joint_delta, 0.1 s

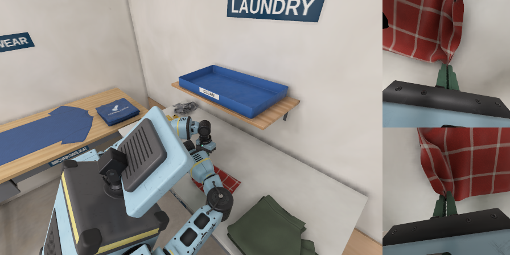R joints 120 -5 -85 78 -100 96 69, 498 97 36, 10 -4 -99, 21 -98 6, 4. L joints 126 22 -91 66 98 -88 -125, 633 141 48, -4 -10 -99, -21 97 -9, 2. Torso joints 321. Base. Camera 124 -463 860, 46 66 -59, 80 -60 -6

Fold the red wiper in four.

R510503505513500505510502 L500500500500500500500498 B500500500
